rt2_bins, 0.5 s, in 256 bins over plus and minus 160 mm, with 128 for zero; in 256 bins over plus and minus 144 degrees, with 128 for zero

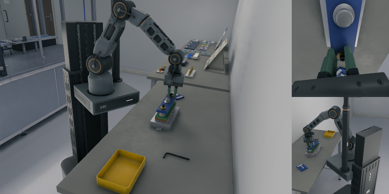R 407 233 115, 0 0 -100, -73 -68 0, 20. Base. Camera 1076 -477 520, -71 57 -41, 60 79 6

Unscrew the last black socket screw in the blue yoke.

0 108 130 128 128 128 128 204 128 128 128
